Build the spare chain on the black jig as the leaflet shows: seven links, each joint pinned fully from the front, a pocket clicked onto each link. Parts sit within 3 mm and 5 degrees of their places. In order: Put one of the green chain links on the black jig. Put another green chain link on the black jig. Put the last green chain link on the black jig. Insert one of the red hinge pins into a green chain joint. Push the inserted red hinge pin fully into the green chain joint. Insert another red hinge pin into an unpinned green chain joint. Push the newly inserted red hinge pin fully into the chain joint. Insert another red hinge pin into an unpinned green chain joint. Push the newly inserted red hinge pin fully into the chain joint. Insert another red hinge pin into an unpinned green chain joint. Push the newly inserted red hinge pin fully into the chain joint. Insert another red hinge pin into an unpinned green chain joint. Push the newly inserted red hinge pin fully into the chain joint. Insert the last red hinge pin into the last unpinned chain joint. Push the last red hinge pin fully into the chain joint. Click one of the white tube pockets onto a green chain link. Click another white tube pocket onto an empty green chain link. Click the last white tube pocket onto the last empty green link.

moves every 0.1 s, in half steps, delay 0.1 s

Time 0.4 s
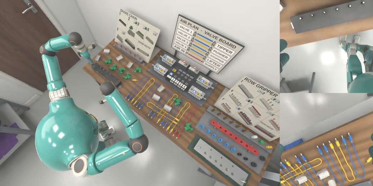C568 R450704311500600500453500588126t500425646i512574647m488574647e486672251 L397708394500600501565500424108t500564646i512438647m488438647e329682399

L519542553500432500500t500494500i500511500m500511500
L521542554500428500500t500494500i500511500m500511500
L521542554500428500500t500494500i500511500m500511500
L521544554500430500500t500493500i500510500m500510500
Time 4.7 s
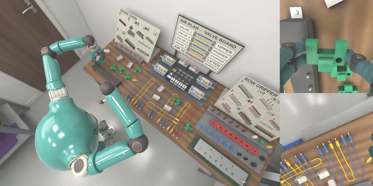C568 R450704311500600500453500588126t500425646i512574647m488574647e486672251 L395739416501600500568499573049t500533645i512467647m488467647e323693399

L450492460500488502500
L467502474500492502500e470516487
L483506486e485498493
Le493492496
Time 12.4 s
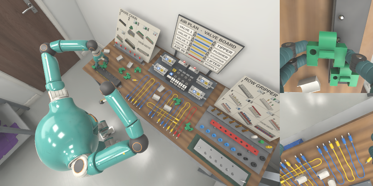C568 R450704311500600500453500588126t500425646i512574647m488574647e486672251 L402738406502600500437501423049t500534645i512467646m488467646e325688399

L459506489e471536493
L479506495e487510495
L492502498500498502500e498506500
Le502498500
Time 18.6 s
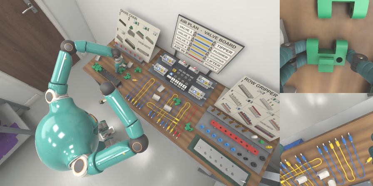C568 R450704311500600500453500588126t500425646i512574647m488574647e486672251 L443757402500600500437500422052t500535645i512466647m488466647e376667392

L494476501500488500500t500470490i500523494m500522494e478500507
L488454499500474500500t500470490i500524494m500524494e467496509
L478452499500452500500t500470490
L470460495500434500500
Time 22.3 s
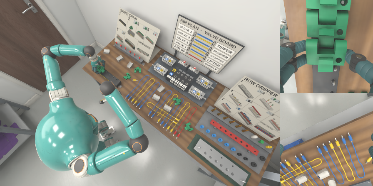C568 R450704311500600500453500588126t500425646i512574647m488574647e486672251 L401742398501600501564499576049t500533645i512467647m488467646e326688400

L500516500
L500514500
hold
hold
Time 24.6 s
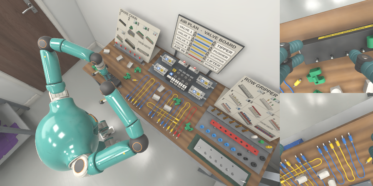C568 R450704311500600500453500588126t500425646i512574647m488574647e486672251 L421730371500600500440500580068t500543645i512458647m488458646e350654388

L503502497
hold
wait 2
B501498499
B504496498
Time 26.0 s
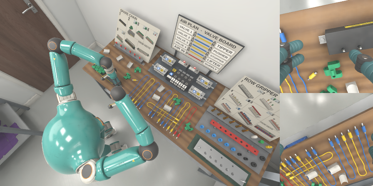C568 R467704302500600500456500590126t500425646i512574647m488574647e502672239 L440730363500600500441500581068t500543645i512458647m488458646e373654382

B524471489
B525469488
B527468487
B528466486
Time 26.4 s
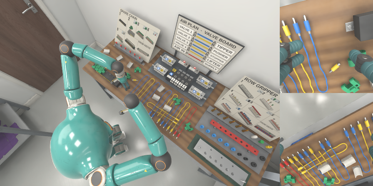C568 R484704292500600500460500592126t500425646i512574647m488574647e517672227 L460730353500600500444500583068t500543645i512458647m488458646e393654375

B529464485
L500500500 B530463485
B531462485
B532462484
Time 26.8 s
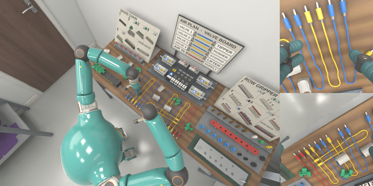C568 R504704278500600500464500593126t500425646i512574647m488574647e535672212 L483730341500600500448500586068t500543645i512458647m488458646e418654365

B532461484
B532461484
B532461484
B532461484
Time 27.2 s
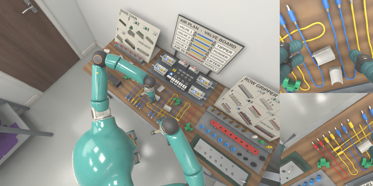C568 R526704263500600500469500595126t500425646i512574647m488574647e553672195 L507730327500600500452500588068t500543645i512458647m488458646e443654354

B531462484
B531463485
B530463485
B529464486
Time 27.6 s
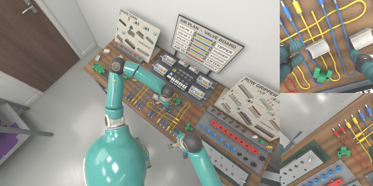C568 R545704247500600500473500596126t500425646i512574647m488574647e569672178 L530730311500600500457500590068t500543645i512458647m488458646e468654342

B528466486
B527468487
B525470487
B523472488
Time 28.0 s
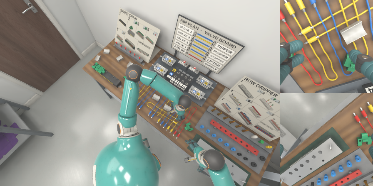C568 R563704232500600500477500597126t500425646i512574647m488574647e583672163 L550730297500600500461500592068t500543645i512458647m488458646e488654331

B521474489
B520476491
B518479492
B516481492
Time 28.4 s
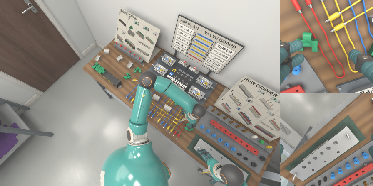C568 R575704220500600500481500598126t500425646i512574647m488574647e593672151 L564730286500600500464500593068t500543645i512458647m488458646e503654322

B513484493
B510487495
B508490496
B506493497
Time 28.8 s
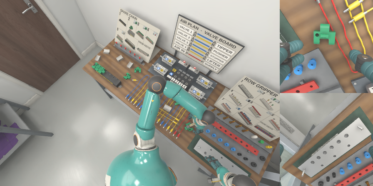C568 R582704213500600500482500598126t500425646i512574647m488574647e598672144 L573730278500600500465500594068t500543645i512458647m488458646e511654316

B504497498
hold
hold
hold
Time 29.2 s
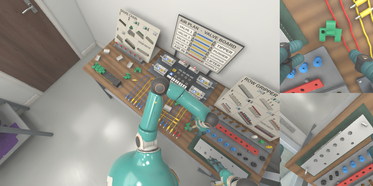C568 R584704211500600500483500599126t500425646i512574647m488574647e599672143 L575730277500600500466500594068t500543645i512458647m488458646e513654316

hold
hold
hold
hold
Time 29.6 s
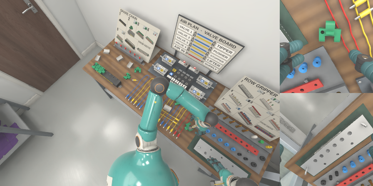C568 R583704211500600500483500599126t500425646i512574647m488574647e599672143 L575730277500600500466500594068t500543645i512458647m488458646e513654316

L497520503
L496542507
L496560509500498500500
L493566511
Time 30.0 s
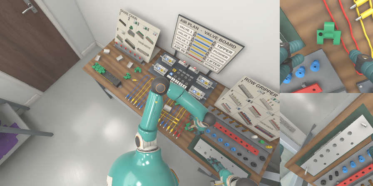C568 R583704211500600500483500599126t500425646i512574647m488574647e599672143 L574739279500600500465500594068t500543645i512458647m488458646e514655316

L494556507
L497540503
L500522502
L500506500500498500500
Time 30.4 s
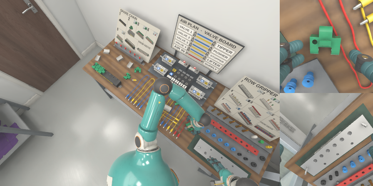C568 R583704211500600500483500599126t500425646i512574647m488574647e599672143 L573748280500600500465500594068t500543645i512458647m488458646e517656316

hold
hold
L500516500
L500534498500502500500
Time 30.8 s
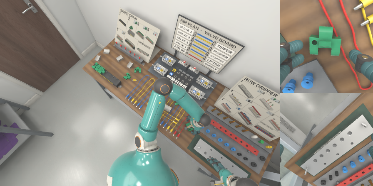C568 R583704211500600500483500599126t500425646i512574647m488574647e599672143 L573749280500600500464500593068t500543645i512458647m488458646e518656316

L498538498
L498532498
L500518500e508508502
L500506500
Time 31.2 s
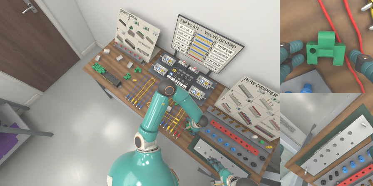C568 R583704211500600500483500599126t500425646i512574647m488574647e599672143 L573756279500600500466500594068t500543645i512458647m488458646e521657315

hold
hold
L500502500t500496500i500504500m500504500
Lt500495500i500505500m500505500
Lt500495500i500505500m500505500
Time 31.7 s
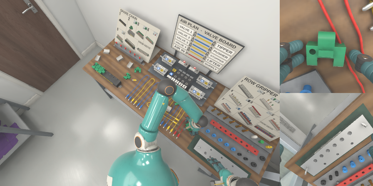C568 R583704211500600500483500599126t500425646i512574647m488574647e599672143 L573756279500600500465500594064t500541645i512459647m488460646e521657315

Lt500495500i500505500m500505500
Lt500495500i500505500m500505500
Lt500495500i500505500m500505500
Lt500501500i500505500m500501500
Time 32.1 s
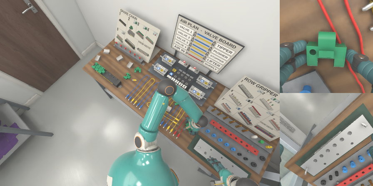C568 R583704211500600500483500599126t500425646i512574647m488574647e599672143 L573756279500600500465500594053t500536645i512465647m488465647e521657315

Lt500490499i500508499m500507499
L500496500t500478495i500515497m500516497
L500472502t500469490i500522494m500522494
L497444505500498500500m500522494
L482426516500492500500t500470489i500525493m500524493
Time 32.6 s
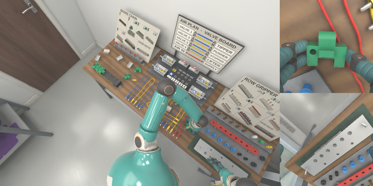C568 R584704211500600500483500599126t500425646i512574647m488574647e599672143 L573752280500600500465500594050t500533645i512466647m488466646e517657316

L464426531500486500500t500470490m500525494
L451452544500480500500
L445480551500476502500
L440492556502474502500e436660564
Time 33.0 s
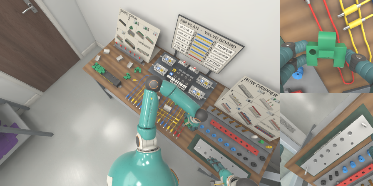C568 R583704211500600500483500599126t500425646i512574647m488574647e599672143 L564739287501600500454501589049t500533645i512466647m488466646e500674330

L435494563502470500500e434664540
L426494572502466500500e425632516
L423494571502464502500e416586498
L419494570502464502500e403548486
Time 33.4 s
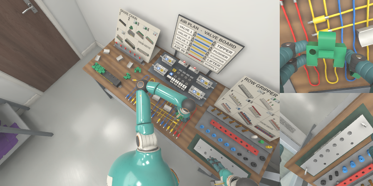C568 R583704211500600500483500599126t500425646i512574647m488574647e598671143 L550737301502600499434502576049t500533645i512466647m488466646e483704335

L415494569503464503500e402526478
L413490567503464503500e400508471
Re500496500 L412490562502464502500e395494464
L413492560502464502500e395482456
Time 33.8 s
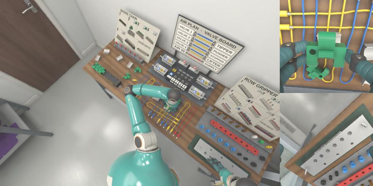C568 R583704211500600500483500599126t500425646i512574647m488574647e599672143 L531735316501600499417501555049t500533645i512466647m488466646e460708328

L413492560502464502500e401468449
L411490558502466502500e403458441
L410490556502466500500e410454435
L410488554502466500500e422456435
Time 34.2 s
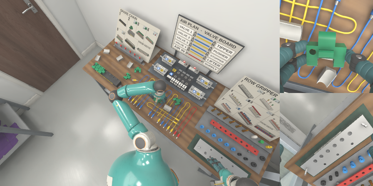C568 R583704211500600500483500599126t500425646i512574647m488574647e599672143 L511734329501600500405501531049t500533645i512466647m488466646e439700315

L410490554500464502500e437460441
L412492554500464500500e452478448
L410492554502466500500
L410492554502466500500
